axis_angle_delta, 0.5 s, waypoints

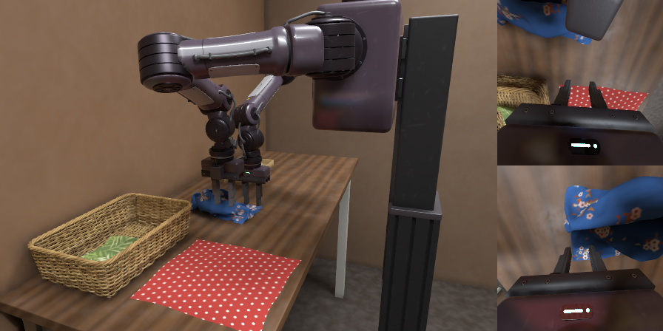R 365 -84 36, -1 0 -100, 100 -4 -1, 34. L 374 96 106, 0 0 -100, -100 -1 0, 34. Base. Camera -73 930 489, 39 -88 -29, -92 -40 -3

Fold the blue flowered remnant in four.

right position: 0.0 0.2 -2.5; rotation: -0.02 0.04 -1.00 1.2
left position: 0.0 0.0 0.0
base: 0.0 0.0 0.0
